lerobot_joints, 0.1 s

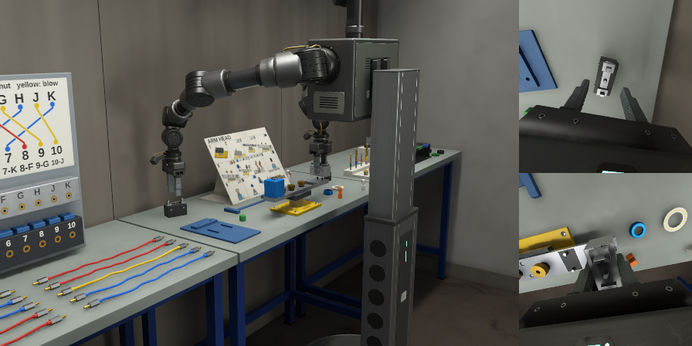R joints 81 15 -125 136 -68 -33 28, 282 -168 128, 0 0 -100, -2 -100 0, 40. L joints 80 27 -118 54 -59 10 13, 615 356 96, 0 0 -100, 94 -35 0, 57. Torso joints 933. Base. Camera -866 1745 613, 59 -77 -22, -79 -61 -1
{"right_j1.pos": 80.8, "right_j2.pos": 15.0, "right_j3.pos": -125.3, "right_j4.pos": 135.5, "right_j5.pos": -68.1, "right_j6.pos": -32.8, "right_j7.pos": 27.7, "right_grip.pos": 36, "left_j1.pos": 80.2, "left_j2.pos": 26.7, "left_j3.pos": -117.6, "left_j4.pos": 54.3, "left_j5.pos": -58.6, "left_j6.pos": 10.2, "left_j7.pos": 12.6, "left_grip.pos": 52, "t1.pos": 932.9, "forward.pos": 0.0, "left.pos": 0.0, "turn_left.pos": 0.0}

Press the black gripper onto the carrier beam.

{"right_j1.pos": 80.7, "right_j2.pos": 15.0, "right_j3.pos": -125.3, "right_j4.pos": 135.5, "right_j5.pos": -68.1, "right_j6.pos": -32.9, "right_j7.pos": 27.7, "right_grip.pos": 27, "left_j1.pos": 80.2, "left_j2.pos": 26.8, "left_j3.pos": -117.6, "left_j4.pos": 54.6, "left_j5.pos": -58.6, "left_j6.pos": 10.0, "left_j7.pos": 12.7, "left_grip.pos": 52, "t1.pos": 932.9, "forward.pos": 0.0, "left.pos": 0.0, "turn_left.pos": 0.0}
